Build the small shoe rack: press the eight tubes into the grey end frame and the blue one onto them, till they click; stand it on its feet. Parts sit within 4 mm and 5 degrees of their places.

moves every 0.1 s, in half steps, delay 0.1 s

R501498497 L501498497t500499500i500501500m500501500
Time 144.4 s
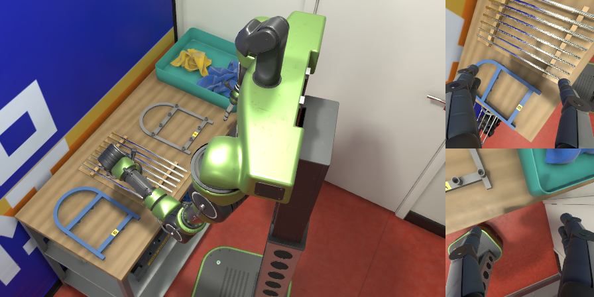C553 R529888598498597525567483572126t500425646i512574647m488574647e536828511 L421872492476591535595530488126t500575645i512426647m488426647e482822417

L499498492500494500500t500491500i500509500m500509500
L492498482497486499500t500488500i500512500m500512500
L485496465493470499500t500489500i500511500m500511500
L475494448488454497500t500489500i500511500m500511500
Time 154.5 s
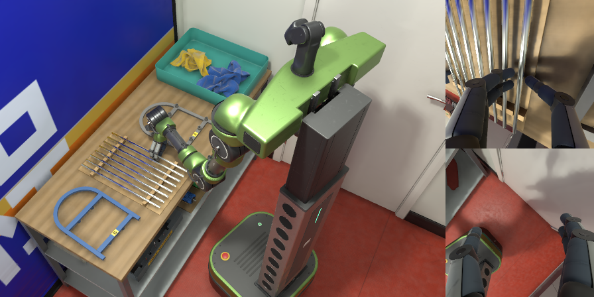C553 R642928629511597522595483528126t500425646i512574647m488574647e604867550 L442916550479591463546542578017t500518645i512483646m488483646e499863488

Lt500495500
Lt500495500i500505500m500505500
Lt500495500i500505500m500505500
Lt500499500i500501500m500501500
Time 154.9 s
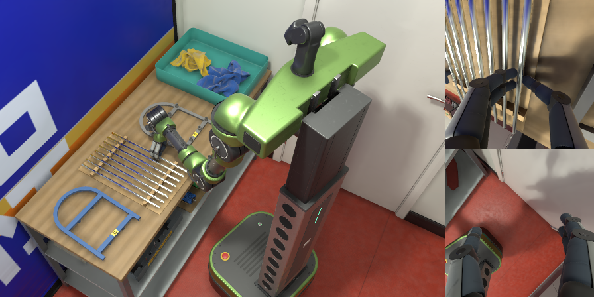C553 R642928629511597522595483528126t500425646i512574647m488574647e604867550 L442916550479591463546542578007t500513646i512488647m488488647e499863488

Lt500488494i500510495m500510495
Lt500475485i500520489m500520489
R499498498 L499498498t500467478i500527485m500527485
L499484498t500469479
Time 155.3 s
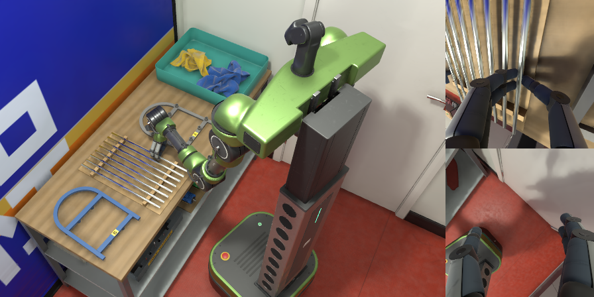C553 R642928629511597522595483528126t500425646i512574647m488574647e604867550 L442916550479591463546542578003t500510644i512490646m488489646e499863489

L501464502503502501500t500470480
L502442519513510501500t500471481i500527485
L504424540525520502500m500527485
L505416561538530503500
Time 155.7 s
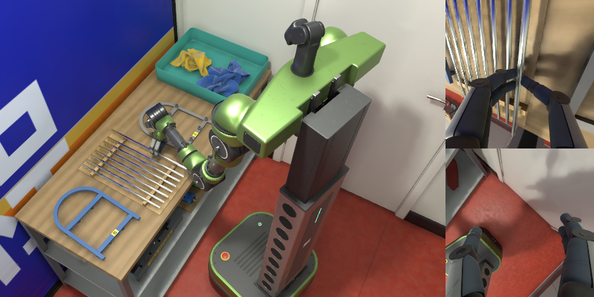C553 R642928629511597522595483528126t500425646i512574647m488574647e603867550 L442910551477592467548540578003t500509644i512489646m488489646e499863489

L505414578548536505500
L506420589556540509500
L507428593559540511500
L509434592561538515500
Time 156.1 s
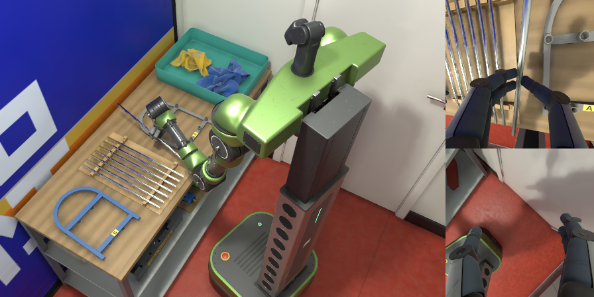C553 R642928629511597522595483528126t500425646i512574647m488574647e603867550 L442898564471596496562522576003t500509644i512489646m488489646e499863488

L510436589562536517500
L513438590564534518500
L513436590565534520500
L516438589564534523500
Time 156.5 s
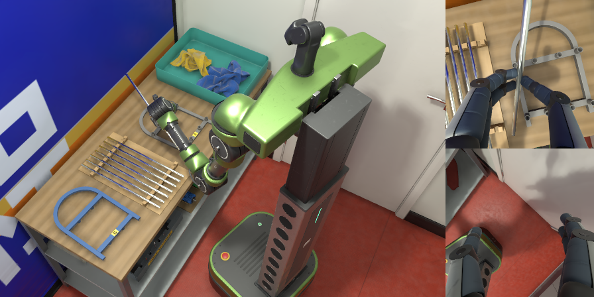C553 R642928629511597522595483528126t500425646i512574647m488574647e603867550 L444888580465588534575504566003t500509644i512489646m488489646e501864486

L519440590564534523500
L523442590565532524500
L528446590565530524500
L532452591565526529500
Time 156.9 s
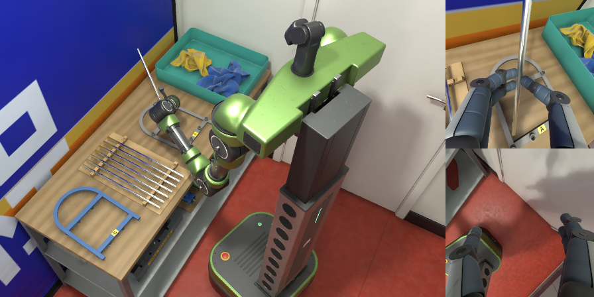C553 R642928629511597522595483528126t500425646i512574647m488574647e603867550 L447878596465566567586494551003t500509644i512489646m488489646e503864484

L537458591565520531500
L542464593565516535500
L545472594563510536500
L545484590559506536500
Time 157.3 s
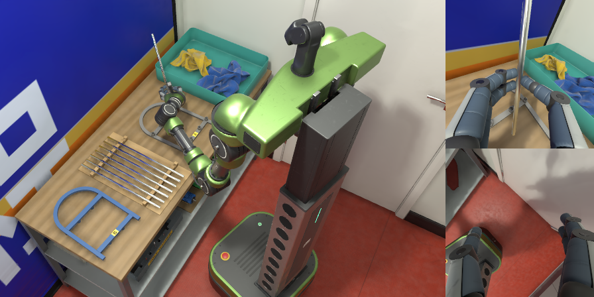C553 R642928629511597522595483528126t500425646i512574647m488574647e603867550 L453871612466532588592493538003t500509644i512489646m488489646e504864485

L541500580551504533500t500472482
L528518555534502524500
L515530530520500515500
L507526510
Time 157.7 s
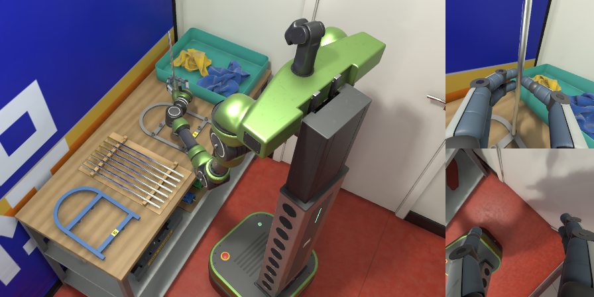C553 R642928629511597522595483528126t500425646i512574647m488574647e603867550 L459870624465503594594499535003t500509644i512489646m488489646e504863490

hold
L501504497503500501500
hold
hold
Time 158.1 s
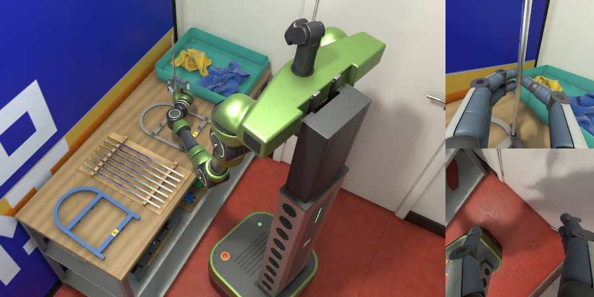C553 R642928629511597522595483528126t500425646i512574647m488574647e603867550 L459873625465500594594500535003t500509644i512489646m488489646e504863491

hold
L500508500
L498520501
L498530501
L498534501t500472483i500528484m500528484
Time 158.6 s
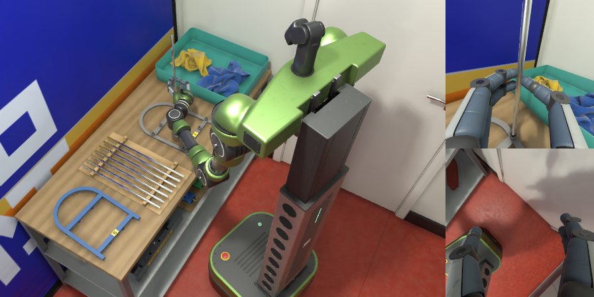C553 R642928629511597522595483528126t500425646i512574647m488574647e603867550 L459874625465500594594500535003t500509644i512489646m488489646e503862492

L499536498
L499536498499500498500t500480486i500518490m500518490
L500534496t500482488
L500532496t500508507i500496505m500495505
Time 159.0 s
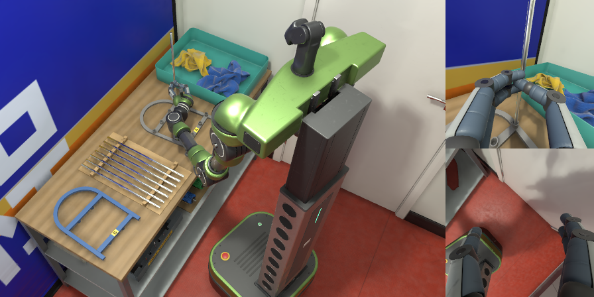C553 R642928629511597522595483528126t500425646i512574647m488574647e603867550 L459880626465500594594500535000t500498638i512500642m488500642e502862493

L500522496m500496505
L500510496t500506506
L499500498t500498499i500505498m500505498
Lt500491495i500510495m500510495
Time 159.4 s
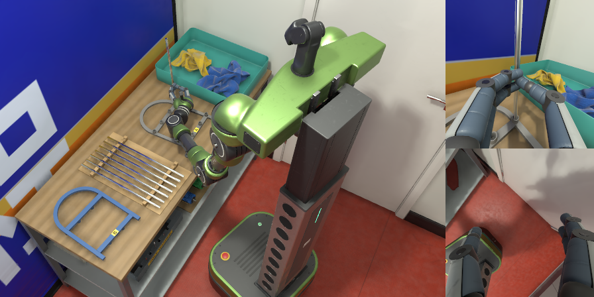C553 R642928629511597522595483528126t500425646i512574647m488574647e603867550 L459884626465500594594499535000t500502643i512497646m488496646e502861494

Lt500498499i500505498m500505498
L500498496t500503502i500501500m500501500
L500500496t500506502i500497500m500497500
Lt500512503i500491501m500491501
Lt500517502i500485501m500486501
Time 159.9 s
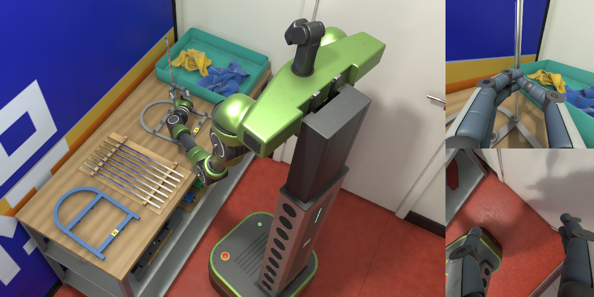C553 R642928629511597522595483528126t500425646i512574647m488574647e603867550 L459884626465500594594499535000t500502643i512497646m488497646e502862494

Lt500517502i500486501m500486501
Lt500509501
Lm500496500
Li500499500
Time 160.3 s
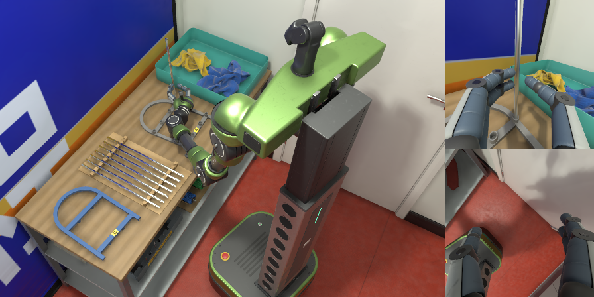C553 R642928629511597522595483528126t500425646i512574647m488574647e603867550 L459884625465500594594499535018t500518645i512483647m488484647e502862494

hold
L497490497504500498500
L495480498505500496500t500499500i500501500m500501500
L490474502507500495500
L488474507507500495500
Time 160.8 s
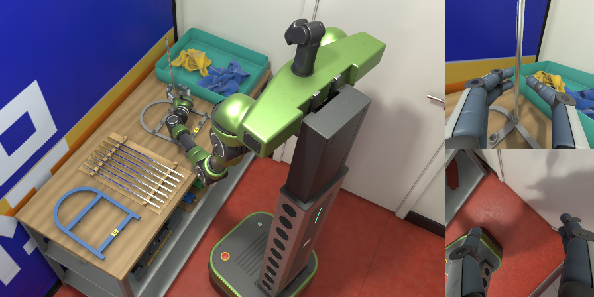C553 R642928629511597522595483528126t500425646i512574647m488574647e603867550 L458883626465499594594498535019t500519645i512483647m488483647e502861494

L487480514505500496500
L487488521
L490494517
hold
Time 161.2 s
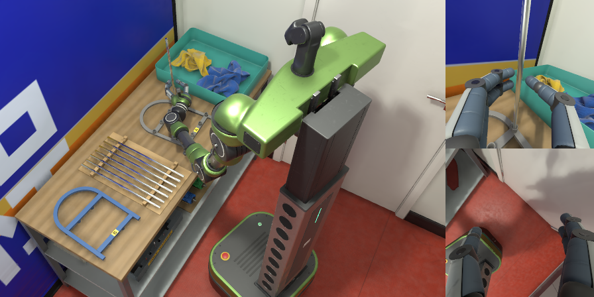C553 R642928629511597522595483528126t500425646i512574647m488574647e603867550 L456880628465498594594495535018t500518645i512483647m488483647e500860496

hold
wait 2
Lt500495500i500505500m500505500
hold
Lt500495500i500505500m500505500
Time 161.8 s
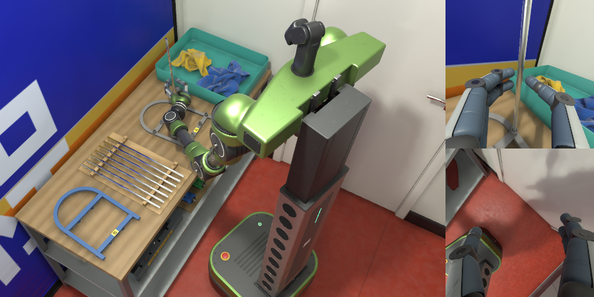C553 R642928629511597522595483528126t500425646i512574647m488574647e603867550 L456880629465498594594495535016t500517645i512484647m488484647e500860498

Lt500495500i500506500m500506500
Lt500495500i500505500m500506500
Lt500497499i500503499m500503499
Lt500484492i500513494m500513494
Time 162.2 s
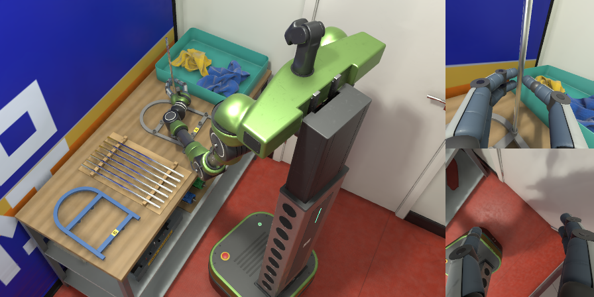C553 R642928629511597522595483528126t500425646i512574647m488574647e603867550 L456880629465498594594495535007t500513646i512489647m488489648e500860498

Lt500472482i500522487m500522487
L502498499t500467477i500527484m500527484
L504496500499500503500t500469479
L506496504496500506500t500470481i500528484m500528484
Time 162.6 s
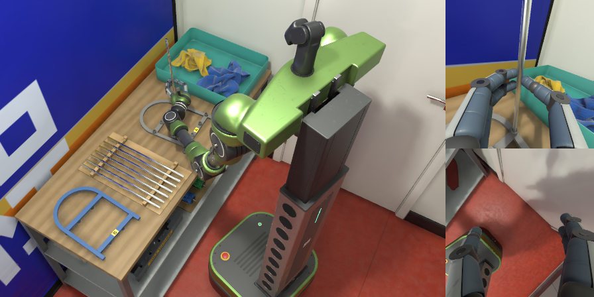C553 R642928629511597522595483528126t500425646i512574647m488574647e603867550 L456880629465498594594495535003t500509644i512489646m488489647e500860498

L509496505494500507500t500471482i500529484m500529484
L509496505494500507500
hold
L504498500
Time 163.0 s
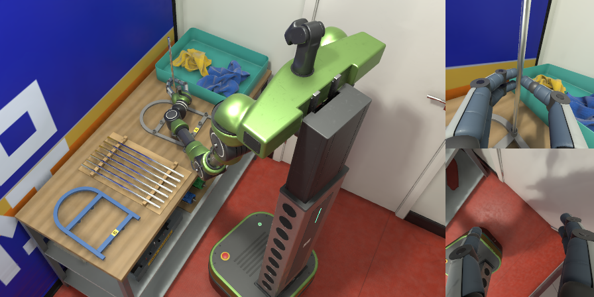C553 R642928629511597522595483528126t500425646i512574647m488574647e603867550 L457880630465499594594499535002t500509643i512489646m488489647e500860498

hold
hold
hold
L499502498
L499506498
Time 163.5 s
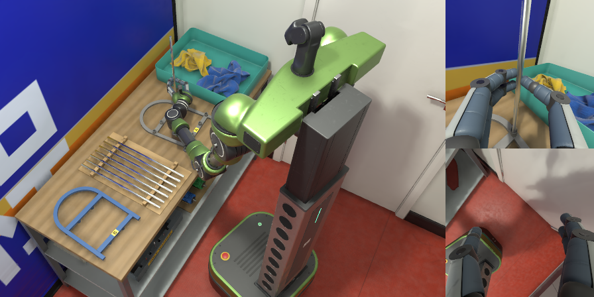C553 R642928629511597522595483528126t500425646i512574647m488574647e603867550 L458880631465500594594500535002t500509643i512489646m488489647e500860498

L502508499497500499500
L502510499
hold
hold
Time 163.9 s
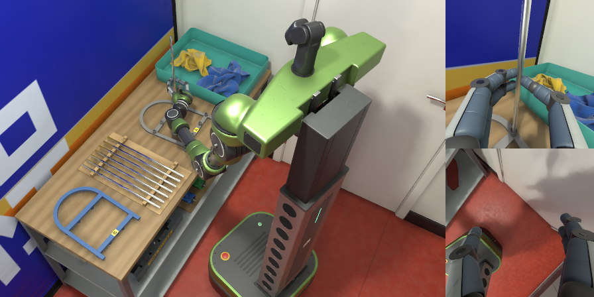C553 R642928629511597522595483528126t500425646i512574647m488574647e603867550 L458880631465500594594500535002t500509643i512489646m488489647e500859499

hold
L500512496
L500516496t500472483m500529483
hold
hold
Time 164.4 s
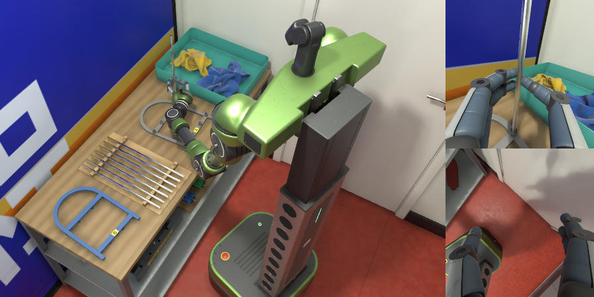C553 R642928629511597522595483528126t500425646i512574647m488574647e603867550 L458880631465500594594500535002t500509643i512489646m488489647e500859499

hold
hold
L500516496
L500518496
hold
hold
L500518496
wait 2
L500522496
L500524496
Lt500470481i500528485m500528485
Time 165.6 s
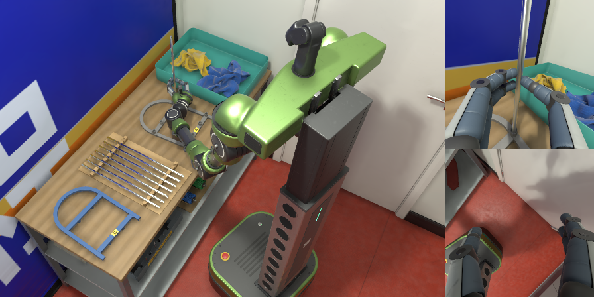C553 R642927629511597522595483528126t500425646i512574647m488574647e603867550 L458881631465499594594500535002t500509643i512489646m488489647e500859499

hold
hold
L500514496
L500506496
L499498498
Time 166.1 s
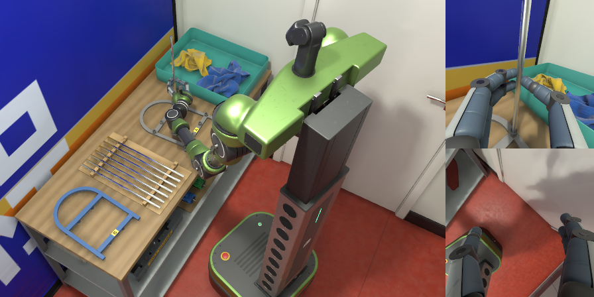C553 R642927629511597522595483528126t500425646i512574647m488574647e603867550 L458881631465499594594500535002t500509643i512489647m488489647e500859499

L499492498499500498500
L499490498
hold
hold
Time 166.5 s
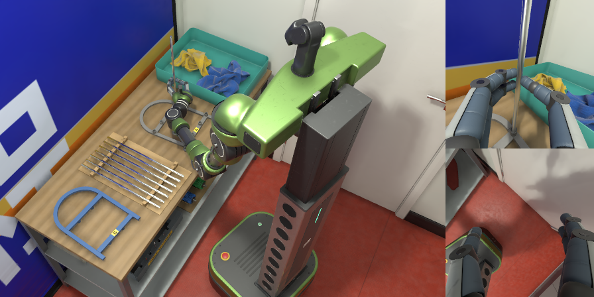C553 R642928629511597522595483528126t500425646i512574647m488574647e603867550 L458880631465501594594500535002t500509643i512489647m488489647e500859499

hold
hold
hold
L501502497t500477486i500522489m500522489
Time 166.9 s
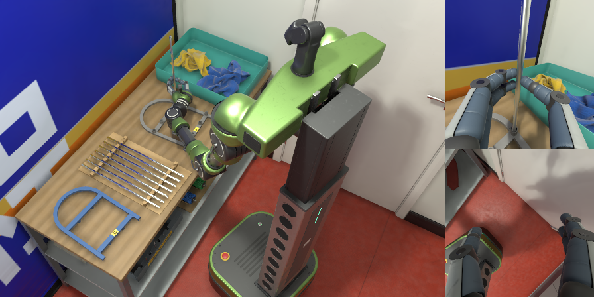C553 R642927629511597522595483528126t500425646i512574647m488574647e603867550 L458879631465500594594500535002t500509643i512489647m488489647e500859498

L501506497t500492496i500508497m500508497
Lt500501500i500499500m500499500
L501502493t500502500i500498500m500498500
L505500481t500502500i500497500m500497500
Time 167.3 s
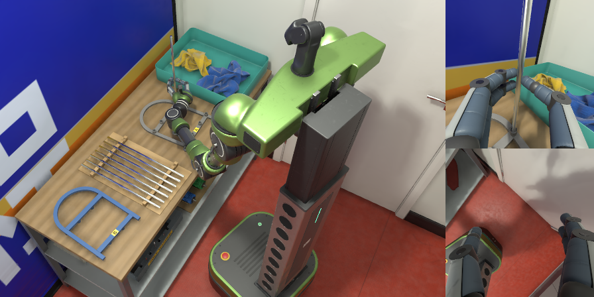C553 R642928629511597522595483528126t500425646i512574647m488574647e603867550 L458880631465500594594500535006t500511644i512488647m488488647e500859499

L509500461497500499500t500503500i500497500m500497500
L504510433488498492500
L494518409474496485500i500497500m500497500
L477530395459494476500t500502501
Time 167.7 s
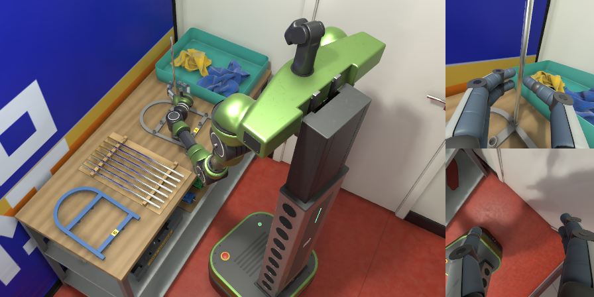C553 R642928629511597522595483528126t500425646i512574647m488574647e603867550 L459881625465504594594499535012t500514644i512485647m488485647e502861494

L462538390448492470500t500503501m500499499
L453542392439486465500
L452542392435482465500t500502501
L454540393433476466500
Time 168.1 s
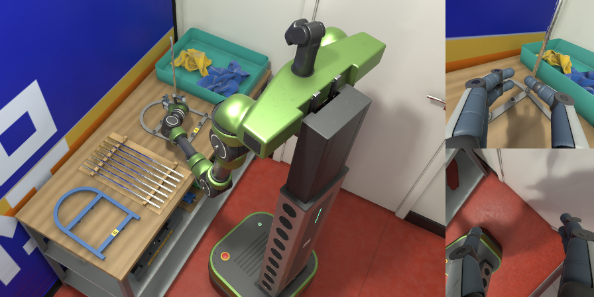C553 R642927629511597522595483528126t500425646i512574647m488574647e603867550 L453888609464535587592495540016t500516645i512483647m488483646e506865483

L458538392432472468500
L462534392433468470500
L467528392434464474500
L472524394435462476500
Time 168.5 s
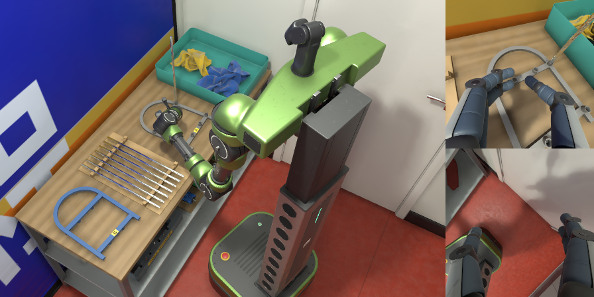C553 R642928629511597522595483528126t500425646i512574647m488574647e604867550 L447895592462569562584497554017t500517645i512483647m488483646e506866480

L475522396433462476500
L479520396434460478500
L482520397434460478500
L484520398436458482500
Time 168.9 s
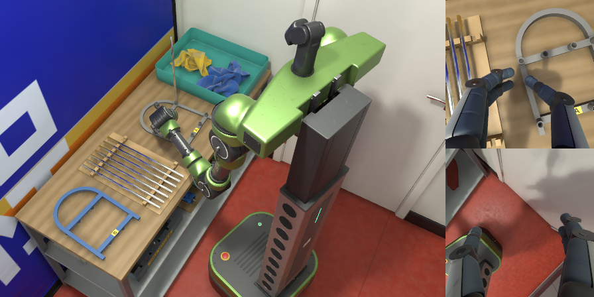C553 R642928629511597522595483528126t500425646i512574647m488574647e603867550 L443899575463589526572509569017t500517645i512483647m488483646e504865482

L487522399437456481500
L490526400439456485500
L491526404444458485500
L495522417451466488500
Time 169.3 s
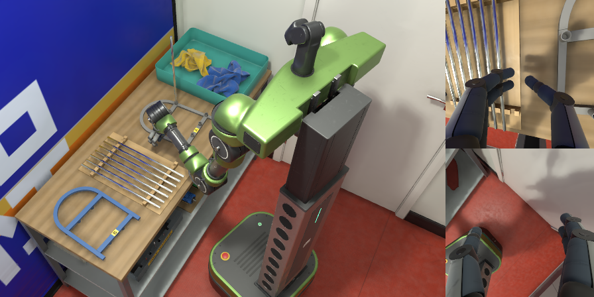C553 R642928629511597522595483528126t500425646i512574647m488574647e603867550 L441903558471595487556528578017t500517645i512483647m488483646e501864486

L497516438464474492500
L500510461478484494500
hold
L501500491496496500500
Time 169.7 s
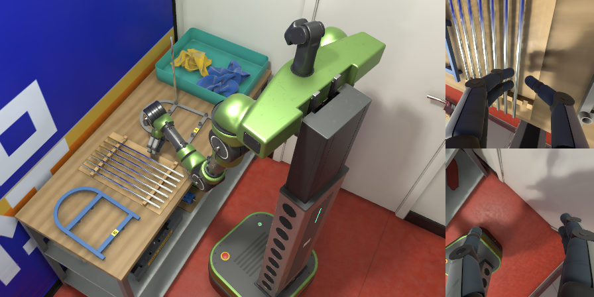C553 R642928629511597522595483528126t500425646i512574647m488574647e603867550 L440906548479591465547541578017t500517645i512483647m488483646e499863488

hold
hold
hold
L497510493
L493522488
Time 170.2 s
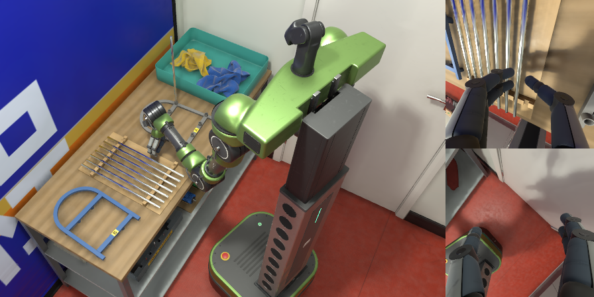C553 R642928629511597522595483528126t500425646i512574647m488574647e603867550 L440906548479591464546542578017t500517645i512483647m488483646e498862488

L490538482
L487544480500502500500
L487546480
L489540481
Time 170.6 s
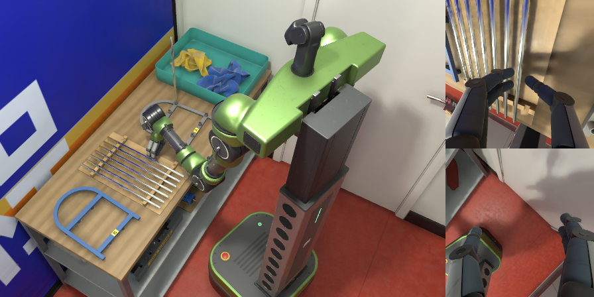C553 R642928629511597522595483528126t500425646i512574647m488574647e603867550 L439911546479591464546542578017t500517645i512483647m488483646e499863487

L493528488
L497514493
hold
hold
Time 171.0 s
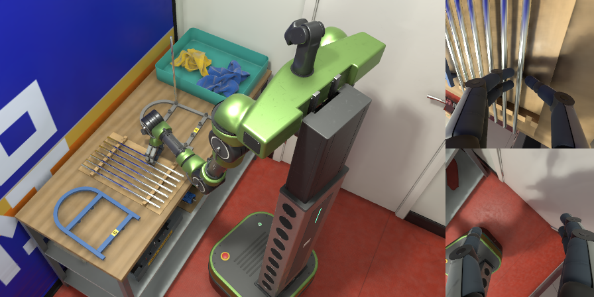C553 R642928629511597522595483528126t500425646i512574647m488574647e603867550 L437916544479591464547542578017t500517645i512483647m488483646e499863486

hold
Lt500496500i500505499m500504500
Lt500495500i500506499
Lt500495500i500506500m500504500
Lt500495500i500505500m500505500
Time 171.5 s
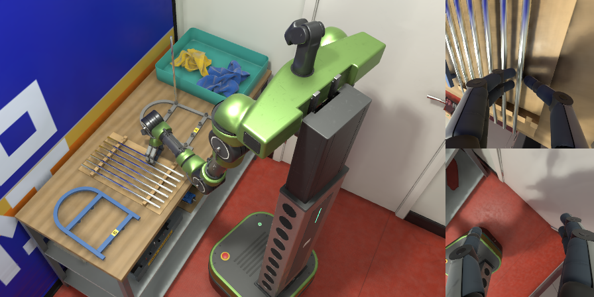C553 R642928629511597522595483528126t500425646i512574647m488574647e603867550 L437916544479591464547542578012t500515645i512486646m488486646e499863486

Lt500495500i500499500
Lt500499500i500501500m500501500
Lt500487493i500512495m500510495
Lt500476485i500523489m500520490
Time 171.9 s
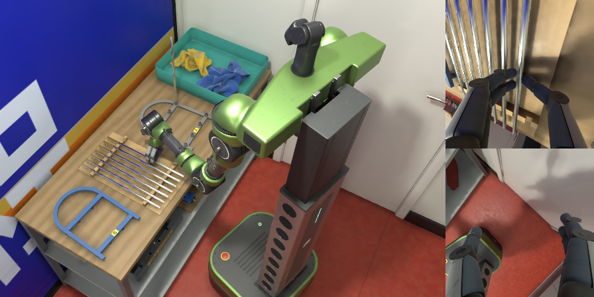C553 R642928629511597522595483528126t500425646i512574647m488574647e603867550 L437916544479591464547542578007t500511646i512487647m488488647e499863486

L501496497t500468477i500529484m500527485
L501482497t500470479
L503466501501500502500t500471481m500527485
L513442516504502509500t500472482i500529484
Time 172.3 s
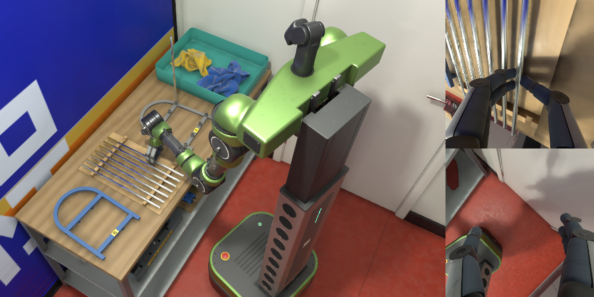C553 R642928629511597522595483528126t500425646i512574647m488574647e603867550 L437915544479591464547542578002t500508643i512488647m488488646e499863486

L526426535509504516500
L541416554515506524500
L552414571520506531500
L564418583527508538500
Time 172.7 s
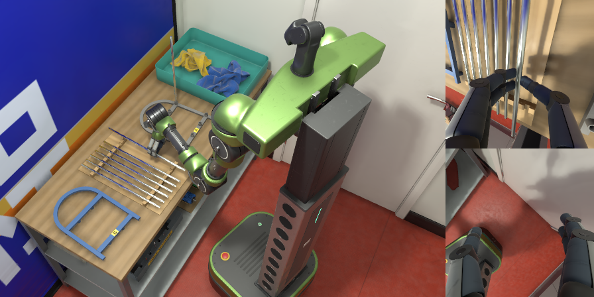C553 R642927629511597522595483528126t500425646i512574647m488574647e603867550 L440905548472590468545542579002t500508643i512488647m488488646e501864486

L572424591536510543500
L577430593543512549500
L580432594549514549500
L582432593552516550500
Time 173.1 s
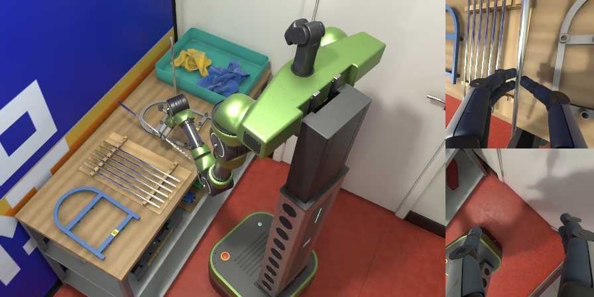C553 R642928629511597522595483528126t500425646i512574647m488574647e603867550 L450893563451586484540538583002t500508643i512488647m488488646e508865483

L582430593553518547500t500473483m500528484
L584432590552520545500
L586434589552522545500
L588440588552524545500
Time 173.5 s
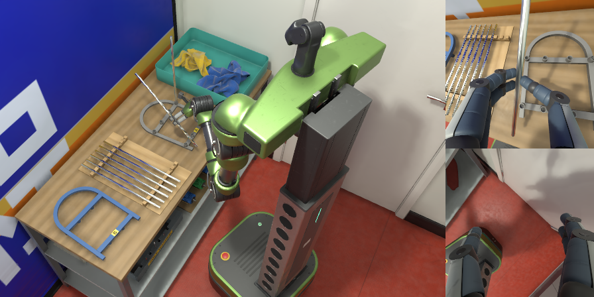C553 R642928629511597522595483528126t500425646i512574647m488574647e603867550 L462882579430570511539524589003t500508643i512488647m488488646e515867477

L589448586552528545500
L588456584551530543500
L588462582551534543500
L588470582549538542500
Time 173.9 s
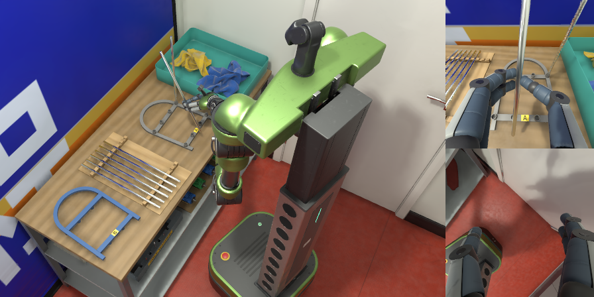C553 R642928629511597522595483528126t500425646i512574647m488574647e603867550 L476873593419545538547510588002t500508643i512488647m488488646e518867473

L587476580546540541500
L582490574542540536500
L572506565536536533500
L552524545523528523500
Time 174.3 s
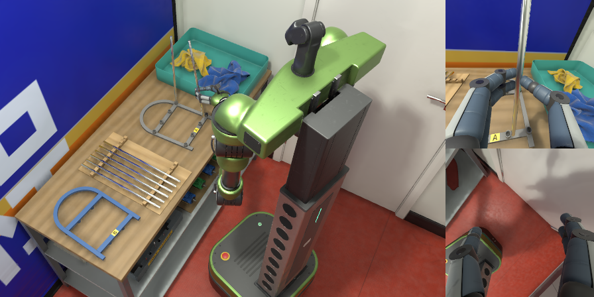C553 R642928629511597522595483528126t500425646i512574647m488574647e603867550 L489868607422514561562501579002t500508643i512488647m488488646e519867473

L533536525t500474484i500530483
L517530508505510507500
hold
hold
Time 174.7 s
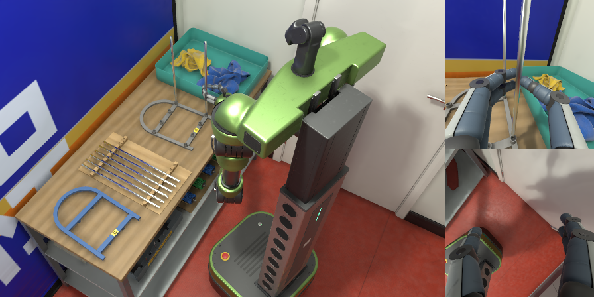C553 R642928629511597522595483528126t500425646i512574647m488574647e603867550 L496872613429500571571501571003t500508643i512489646m488489646e519867475

hold
L499500498
hold
hold
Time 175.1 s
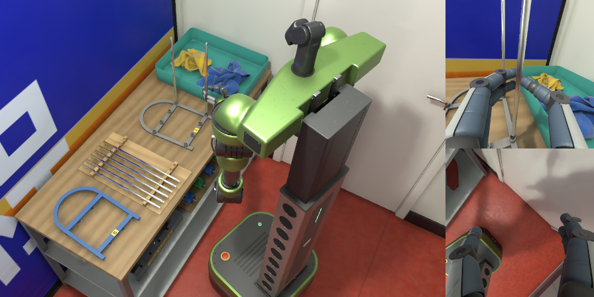C553 R642928629511597522595483528126t500425646i512574647m488574647e603867550 L496873613430500571571501570003t500508643i512489646m488489646e519867475

hold
L498488496500502500500
L498480496500504500500
L498474496500508500500
